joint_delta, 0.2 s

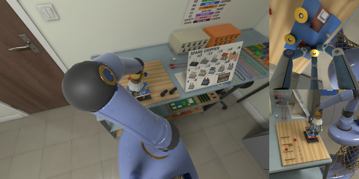R joints -75 35 -82 137 48 49 134, 359 29 107, 0 0 -100, -100 -7 0, 25, tips 0 -20 145, 21 4 146, -18 11 146. Torso joints 518. Base. Head -15 57. Camera 7 133 728, 52 -14 -84, -27 -96 0

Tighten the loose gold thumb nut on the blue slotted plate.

R498499496500497502501501t500501500i500500500m500500500 B500500500
